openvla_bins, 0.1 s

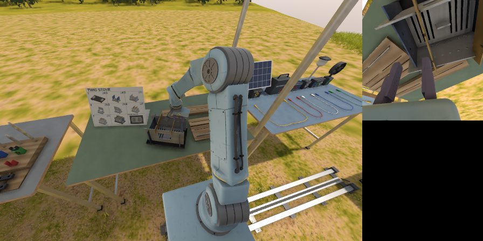R -33 -10 737, -4 67 74, -97 -21 14, 36. Base. Camera 742, 0 -69 -72

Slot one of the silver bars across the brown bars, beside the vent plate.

140 133 129 127 138 137 127 128 128 128
